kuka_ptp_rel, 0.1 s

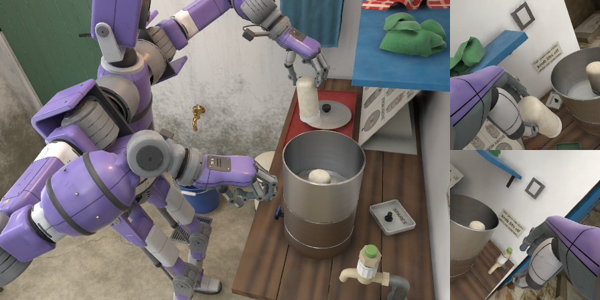R joints 126 94 -90 134 -102 56 -149, 414 -282 391, 30 9 -95, 91 26 31, 42, tips 15 18 124, 23 75 126, 6 75 125, -10 40 66. L joints 129 52 -93 121 72 -71 60, 480 114 403, 14 -4 -99, -96 24 -14, 43, tips 17 -18 124, 24 -77 125, 6 -75 125, -10 -43 55. Torso joints 504. Base. Camera 538 -721 921, -26 70 -66, 96 25 -12

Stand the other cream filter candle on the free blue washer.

R: PTP_REL {A1 0.01, A2 -0.01, A3 0.02, A4 0.04, A5 -0.02, A6 0.03, A7 0.05}
R: GRIP(41.7)
L: PTP_REL {A1 0.21, A2 -3.25, A3 0.88, A4 -1.25, A5 0.06, A6 -0.52, A7 0.85}
L: GRIP(28.6)
L: SET_thumb({thumb_x -0.7, thumb_y 0.7, thumb_z 1.0})
